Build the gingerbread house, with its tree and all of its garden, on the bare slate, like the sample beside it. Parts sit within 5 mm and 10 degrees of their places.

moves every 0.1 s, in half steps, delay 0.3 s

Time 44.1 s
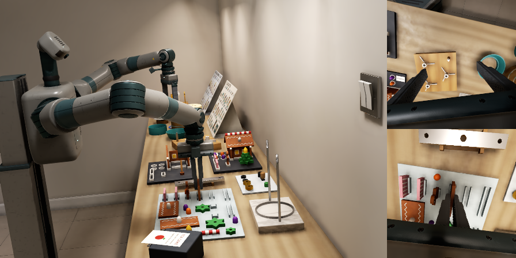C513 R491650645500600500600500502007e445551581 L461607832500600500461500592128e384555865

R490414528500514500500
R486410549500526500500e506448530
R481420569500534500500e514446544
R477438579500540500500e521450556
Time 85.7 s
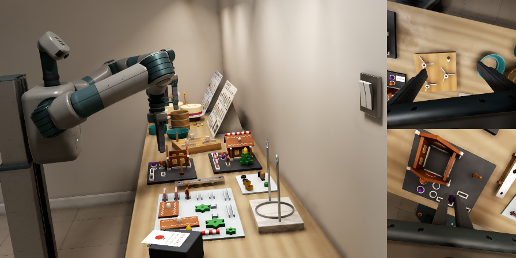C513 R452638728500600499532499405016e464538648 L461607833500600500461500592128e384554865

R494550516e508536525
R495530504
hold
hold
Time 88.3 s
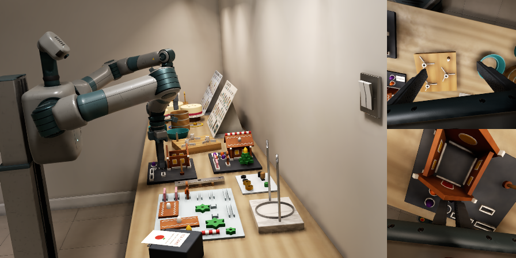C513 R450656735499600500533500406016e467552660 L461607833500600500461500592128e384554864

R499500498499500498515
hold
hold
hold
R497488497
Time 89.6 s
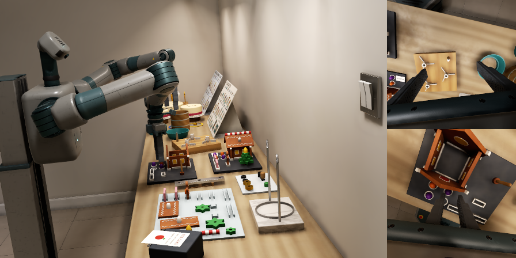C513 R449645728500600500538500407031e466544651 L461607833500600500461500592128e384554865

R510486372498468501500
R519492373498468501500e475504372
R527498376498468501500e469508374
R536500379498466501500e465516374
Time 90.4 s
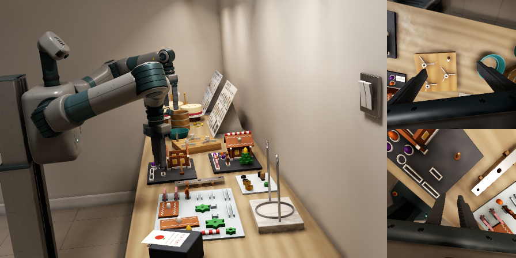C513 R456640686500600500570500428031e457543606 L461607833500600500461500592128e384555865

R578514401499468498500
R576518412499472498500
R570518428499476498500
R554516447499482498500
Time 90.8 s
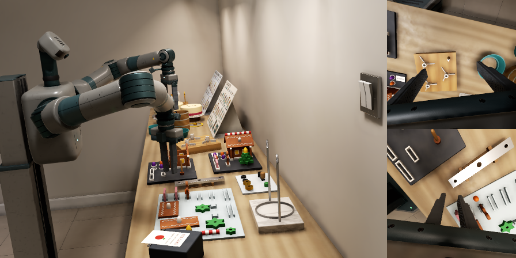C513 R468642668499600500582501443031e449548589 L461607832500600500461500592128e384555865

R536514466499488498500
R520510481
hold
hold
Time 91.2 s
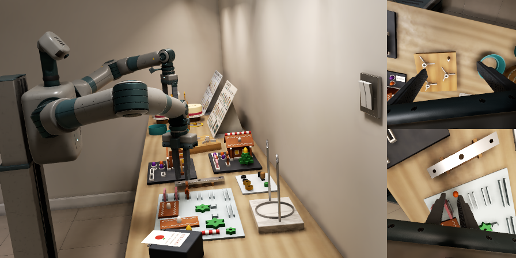C513 R478645657500600500588500453031e446552583 L461607832500600500461500592128e384555865

hold
hold
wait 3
R498500501
hold
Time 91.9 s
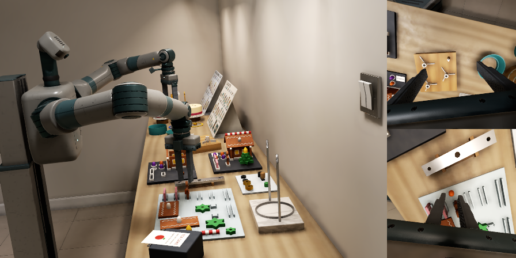C513 R479646657500600500589500454031e446553582 L461607832500600500461500592128e384555865

hold
R497498499
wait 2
R497512499
R498528496
R498546496e514522512
R499552498e514522512
R497546499
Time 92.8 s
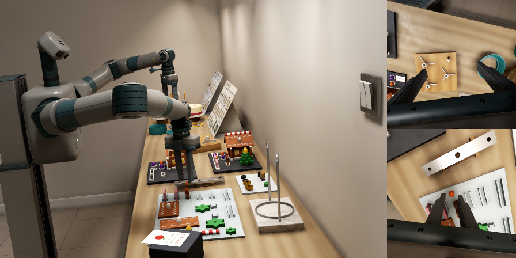C513 R479647657500600500589500454031e446554583 L461607832500600500461500592128e384555865

R497532499500498500500
R497516499
hold
hold
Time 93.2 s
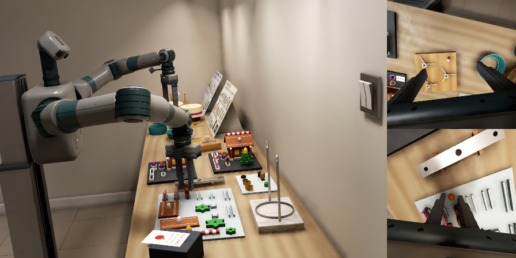C513 R479656656500600500589500454031e448557584 L461607832500600500461500592128e384555865

hold
R499500498500500500497
R499500498500500500496
R497500499500500500497
R497498499
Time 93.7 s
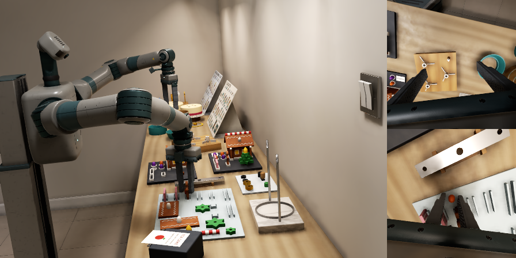C513 R479657656500600500589500455031e448558584 L461607832500600500461500592128e384555865

R497498499500500500497
hold
R499498498500502500497
hold
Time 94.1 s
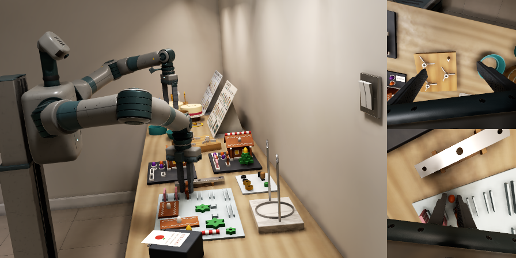C513 R479657656500600500589500455021e448558584 L461607832500600500461500592128e384555865

R497498499500500500497
hold
R498496501500500500497
R500482500
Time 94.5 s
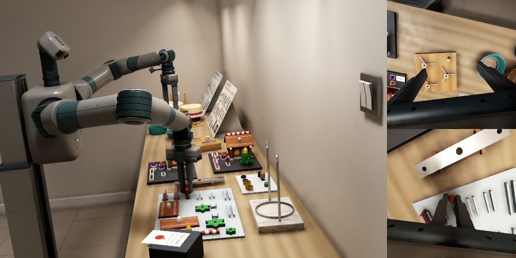C513 R479657656500600500589500454017e448558584 L461607832500600500461500592128e384555865

R500462500
R498438501
R493422505500498500500
R483424527500494500500e499458513
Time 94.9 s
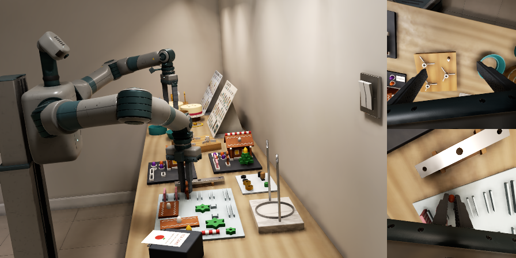C513 R479656656499600500589500454016e448557584 L461607832500600500461500592128e384555865

R472436553500488500500e514460533
R457454585500482500500e532464561
R446472605500480500500e543468582
R440486616500478500500
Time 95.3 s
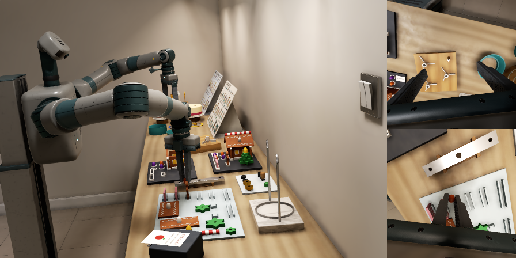C513 R478644659500600500590500456016e447550585 L461607832500600500461500592128e384555865

R438496621500476500500
R438504621501476502500
R438510621503476501500
R438512621503476501500e542500623
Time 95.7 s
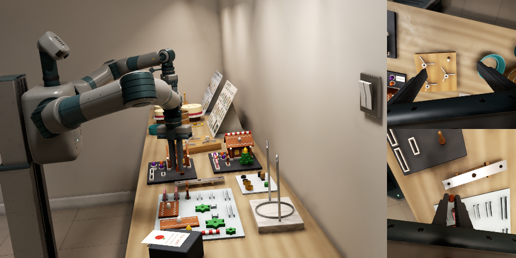C513 R469639677500600499594500467016e455545601 L461607833500600500461500592128e384555865

R437516619502476499500e537502630
R437520619502476499500e531506637
R439522619502476499500
R441526618503476501500
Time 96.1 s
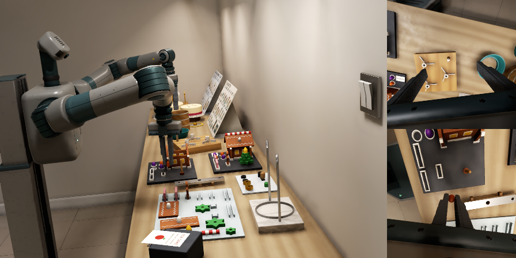C513 R459641698500600499598500481016e463544622 L461607833500600500461500592128e384554865

R441528613503476501500
R448528599503480501500
R456526581502484499500
R471522555502488499500e499520570
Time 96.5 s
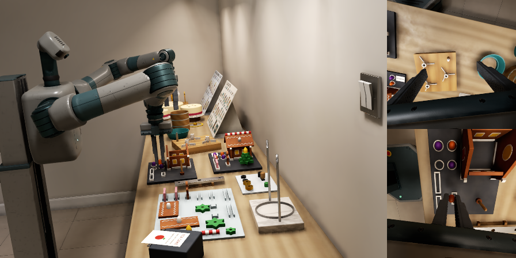C513 R448645719500600499600500496016e467547645 L461607833500600500461500592128e384554865

R481518532e498510542
R491510515e500508520
R495504504
hold
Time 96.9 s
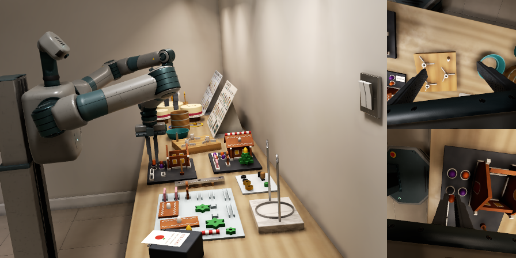C513 R442650733500600500600500505016e467551659 L461607833500600500461500592128e384554864

hold
hold
hold
hold
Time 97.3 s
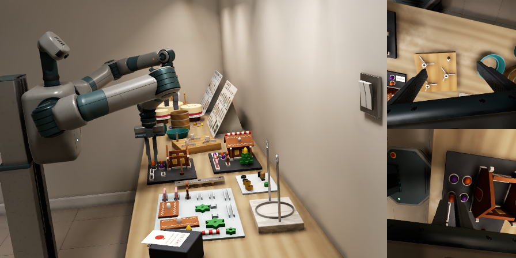C513 R441651734500600500600500506016e467551660 L461607833500600500461500592128e384554864

R498498496
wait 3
R499510498
R499522498
R499526498
R499522498
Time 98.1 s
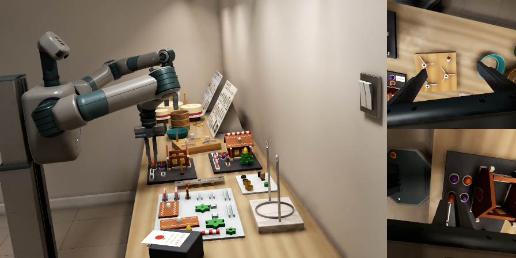C513 R441651734500600500600500506016e467551660 L461607833500600500461500592128e384554864

R497514499
hold
hold
hold
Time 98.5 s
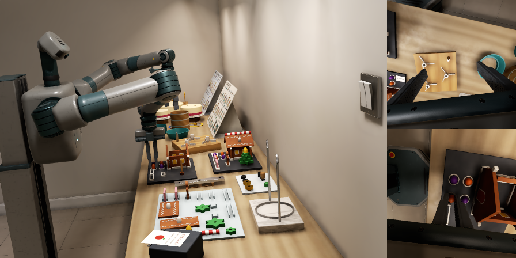C513 R441655734500600500600500506016e467554661 L461607833500600500461500592128e384554864

R499498498500500500510
hold
hold
hold
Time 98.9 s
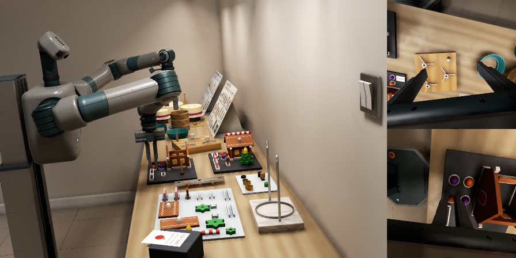C513 R441656734500600500600500506020e467555661 L461607833500600500461500592128e384554864

R498496496
R498484496
R498466496
R501452487500494500500
R503444471501488502500
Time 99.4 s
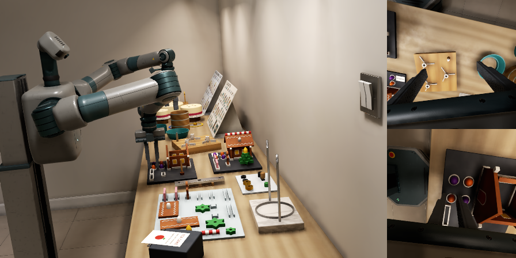C513 R441655734500600500600500506026e467554661 L461607833500600500461500592128e384554864

R512448445503480503500
R516456424505472507500
R520466407507466506500e498492380
R520472401508462508500e492498376
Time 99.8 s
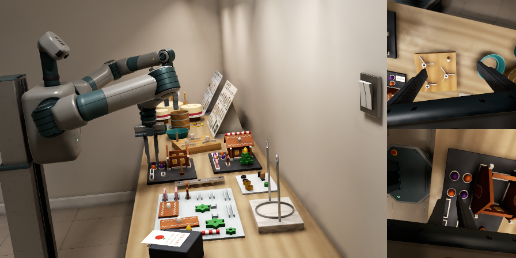C513 R442647730499600501599501512026e467549654 L461607833500600500461500592128e384554864

R521478400506462508500
R521484400506462508500
R521488398506462508500
R521490398505462507500
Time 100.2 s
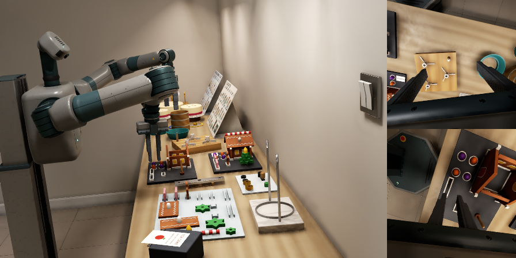C513 R446641714494600504594504533026e466548632 L461607832500600500461500592128e384554864

R520492396505462507500e467518384
R521494398505462507500e463518390
R521496398506462508500e459520396
R521496398506462508500e456524399
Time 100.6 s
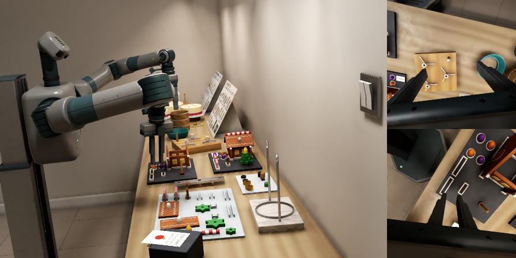C513 R450640694488599506583506556026e461552610 L461607832500600500461500592128e384555865

R522498398505462507500e455526406
R520498396507460506500e451524414
R520500396507460506500e451520423
R520500396506460508500
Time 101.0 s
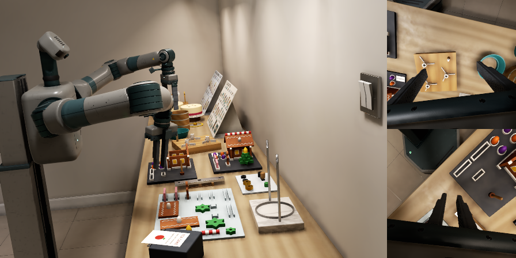C513 R454639679483598507569507572026e453555592 L461607833500600500461500592128e384554865

R522500398505462507500
R522502398505462507500
R522502396505462507500
R520504396505462507500
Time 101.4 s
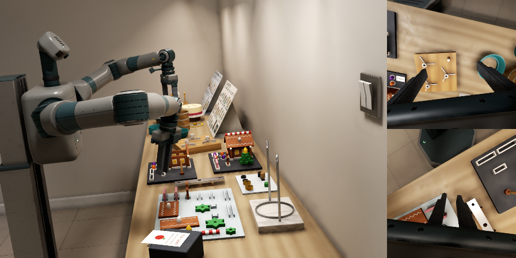C513 R458639661477597506550506586026e444559578 L461607832500600500461500592128e384555865

R520506396505460507500e461514458
R521508398506460508500e466514464
R521508398505462507500e471512473
R520510403505464507500e471512473
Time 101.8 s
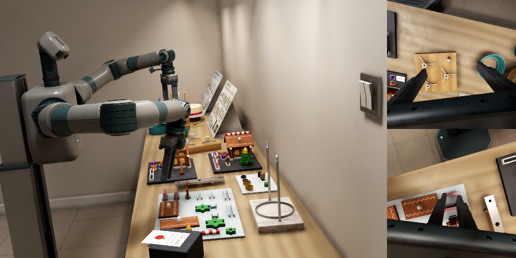C513 R462640644472596504529504596026e436563569 L461607832500600500461500592128e384555865

R519510414504468505500
R514510429504474505500
R510510450503480503500
R505510470501488502500
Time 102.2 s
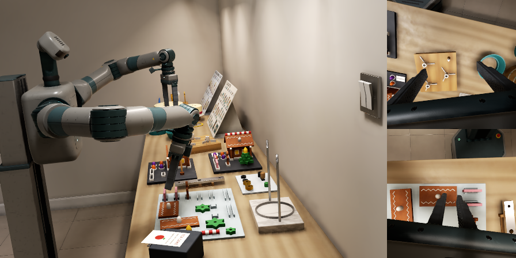C513 R465642627467594501508501600026e431565564 L461607832500600500461500592128e384555865

R502506484
hold
hold
hold
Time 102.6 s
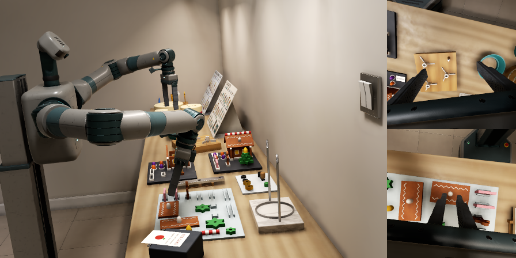C513 R467644620465594499499500600026e429567563 L461607832500600500461500592128e384555865

hold
hold
R498498501
R499498503
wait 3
R491514499502500499503
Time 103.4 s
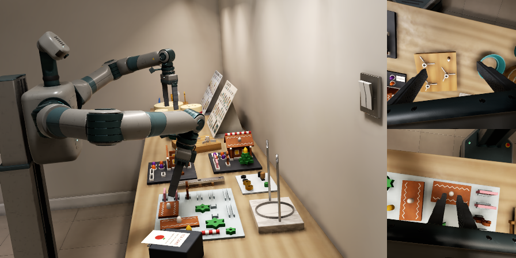C513 R467644620465594499499500600026e430567563 L461607832500600500461500592128e384555865

R484530498
R479548496
R477554497
R480548500
R485534500
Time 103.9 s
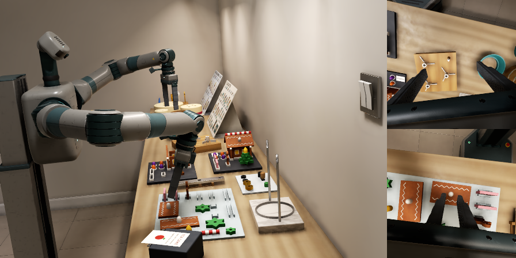C513 R466647620466594500499500600029e429569562 L461607832500600500461500592128e384555865

R489518500
hold
hold
hold
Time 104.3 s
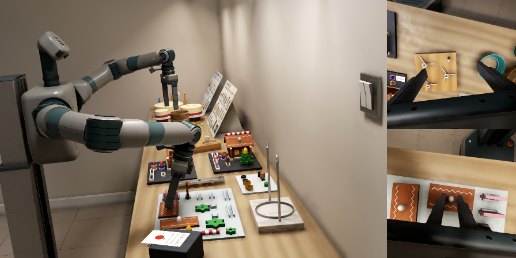C513 R463655620466594500499500600029e428572561 L461607832500600500461500592128e384555865

R500500500500500500497
hold
R500498500500500500497
hold
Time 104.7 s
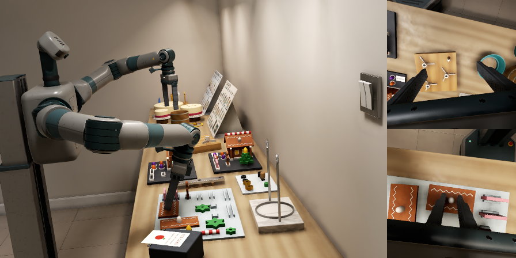C513 R463656620466594500499500600026e428572561 L461607832500600500461500592128e384555865

R497498499499500498497
hold
R497498499500500500497
hold
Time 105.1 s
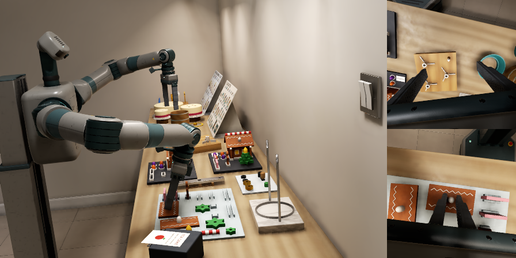C513 R463656620466594500499500600020e428572561 L461607832500600500461500592128e384555865

R498498501500500500497
hold
R498496501500500500497
R500482500e503490503
